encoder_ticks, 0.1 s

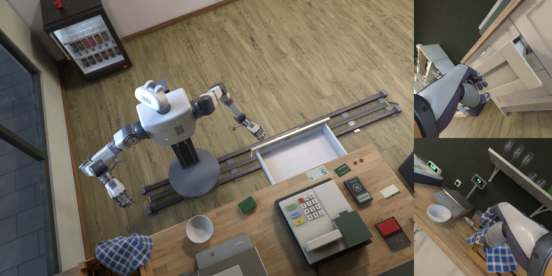R joints 5 67 37 135 82 -70 16, 439 -318 1221, 49 20 -85, 79 32 53, 32, tips 15 23 124, 21 70 125, 4 71 125, -13 71 121, -28 73 109. L joints -50 25 10 66 37 56 11, 139 557 660, 65 29 -70, -64 -29 -71, 14, tips 15 -33 124, 21 -62 125, 4 -62 125, -12 -62 122, -28 -64 110. Torso joints 720. Base. Camera 1023 68 2579, -48 6 -87, 35 93 -13
2101,2806,2474,3588,2978,1254,2232,32,15,23,124,21,70,125,4,71,125,-13,71,121,-28,73,109,1474,2338,2166,2801,2467,2683,2170,14,15,-33,124,21,-62,125,4,-62,125,-12,-62,122,-28,-64,110,720,0,0,2048

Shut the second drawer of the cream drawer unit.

2102,2807,2473,3588,2978,1255,2233,33,15,23,125,21,71,125,4,71,125,-13,71,122,-28,73,109,1492,2341,2169,2811,2469,2655,2160,14,15,-33,124,21,-62,125,4,-62,125,-12,-63,122,-28,-63,110,720,0,0,2048
